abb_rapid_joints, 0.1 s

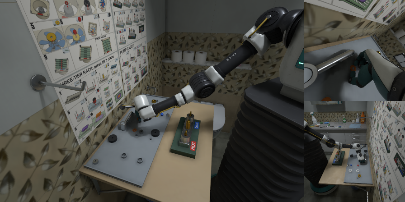R joints 33 20 33 -22 -72 102, 448 -544 4, 0 -1 -100, -27 -96 1, 10, tips 17 26 107, 19 59 108, 7 44 72, -10 40 63, -21 39 57. Torso joints 412. Base. Camera 678 188 638, -34 -76 -55, -90 43 -3
MoveAbsJ [33.3,19.9,33.2,-22.0,-71.8,101.7], vmax, fine, tool0;
g_MoveTo 10.5;
Set_thumb [16.9,25.9,106.7];
Set_index [18.7,58.9,107.9];
Set_middle [6.5,43.8,71.9];
Set_ring [-9.9,40.4,63.4];
Set_little [-20.9,38.7,57.5];
Set_torso [411.6];
Set_base [0.0,0.0,0.0];

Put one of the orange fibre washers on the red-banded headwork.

MoveAbsJ [32.6,20.0,35.0,-21.4,-73.0,101.1], vmax, fine, tool0;
g_MoveTo 0.0;
Set_thumb [17.4,28.1,105.4];
Set_index [19.4,55.0,106.6];
Set_middle [6.5,43.8,68.9];
Set_ring [-9.9,40.4,60.5];
Set_little [-20.2,38.7,55.9];
